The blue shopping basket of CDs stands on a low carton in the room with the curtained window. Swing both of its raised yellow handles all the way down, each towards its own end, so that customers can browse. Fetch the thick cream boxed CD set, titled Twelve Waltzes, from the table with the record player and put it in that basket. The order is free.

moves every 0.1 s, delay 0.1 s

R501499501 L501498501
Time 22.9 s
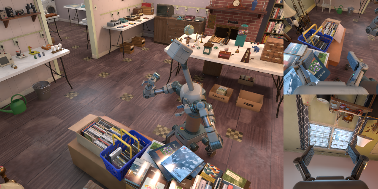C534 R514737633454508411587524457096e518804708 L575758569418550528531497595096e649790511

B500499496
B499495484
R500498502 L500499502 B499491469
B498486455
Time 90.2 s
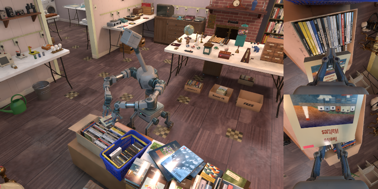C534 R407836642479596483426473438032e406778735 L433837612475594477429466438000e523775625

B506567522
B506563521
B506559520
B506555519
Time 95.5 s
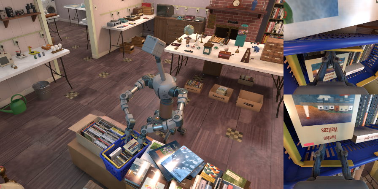C534 R465865585480596480435472429032e455793672 L496865557479594473438466429000e585790580

R500468502 L501467501
R500463502 L501462500
R500464502 L501464500
R499472501 L501472500
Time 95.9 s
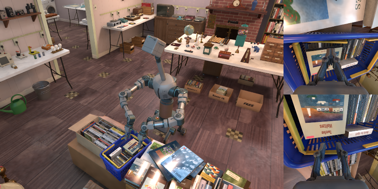C534 R465853586480596480435472429032e453788673 L497853557479594473438466429000e587785579

R499482501 L501482501e497491500
R500491501 L500491501
hold
hold
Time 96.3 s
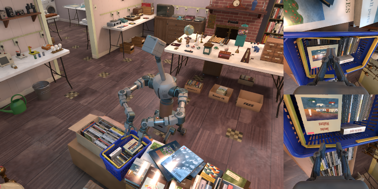C534 R465845586481596480435472429032e452784673 L497845557479594473438466429000e588780578

R502492505500500500540 L504492504500500500540
R504484510500500500540 L508484507500500500540
R507474517500500500540 L513474511500500500540
R509468522500500500540 L517468515500500500540
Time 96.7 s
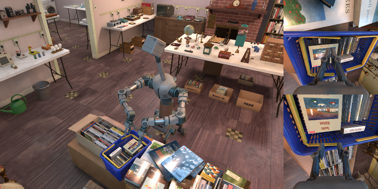C534 R466840588481596480435472429055e450781676 L499841559479594474438466429017e591777577

R510461525500500500532e488481513 L520461517500500500540
R511458527 L522458518500500499540
R511460526 L521460517500500499529
R509465523 L518465515e513483500
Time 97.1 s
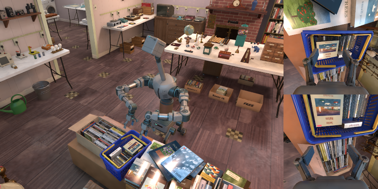C534 R470824599480596480435472429096e444772682 L508825566479594473438466429086e601769576

R507474517 L513474512
R504483512 L508483508
R502492506 L504492504
hold
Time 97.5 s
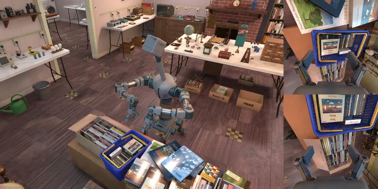C534 R473815605480596480435472429096e443769684 L512816570479594473438466429096e604765576

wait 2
R500498501
hold
R500498501
L499498501
hold
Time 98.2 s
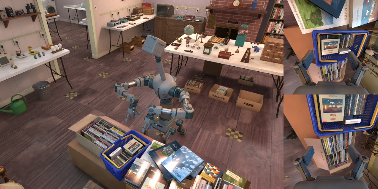C534 R473815605481596480435473429096e443768684 L513815570479594473438466429096e604765576

hold
hold
hold
hold
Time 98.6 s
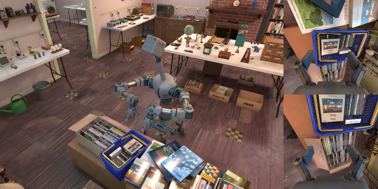C534 R473815605481596480435473429096e443768684 L512815570479594473438466429096e604765576

hold
hold
hold
hold
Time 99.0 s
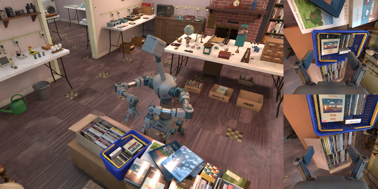C534 R473815605481596480435473429096e443768684 L512815570479594473438466429096e604765576

done
